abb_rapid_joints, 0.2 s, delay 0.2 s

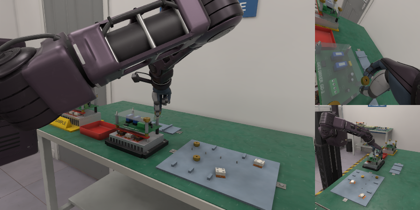R joints 123 38 -129 110 82 -37 46, 519 -79 125, 0 -1 -100, 85 53 -1, 24, tips 12 21 104, 20 57 105, 5 58 105, -8 34 51, -18 33 45. Torso joints 564. Base. Camera -59 -476 324, 80 55 -24, 57 -82 2
MoveAbsJ [122.8,37.6,-129.0,110.1,81.6,-36.6,45.9], vmax, fine, tool0;
g_MoveTo 24.4;
Set_thumb [11.7,20.8,104.3];
Set_index [19.9,57.4,105.0];
Set_middle [5.4,58.1,105.2];
Set_ring [-8.3,34.0,50.6];
Set_little [-18.3,33.4,45.1];
Set_torso [564.0];
Set_base [0.0,0.0,0.0];

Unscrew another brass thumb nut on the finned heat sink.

MoveAbsJ [120.9,26.4,-124.2,111.4,70.8,-69.0,106.1], vmax, fine, tool0;
g_MoveTo 25.6;
Set_thumb [12.7,20.1,104.3];
Set_index [19.9,58.1,105.3];
Set_middle [5.3,57.3,105.2];
Set_ring [-8.3,33.8,53.2];
Set_little [-17.3,32.8,49.1];
Set_base [-0.1,0.0,0.0];
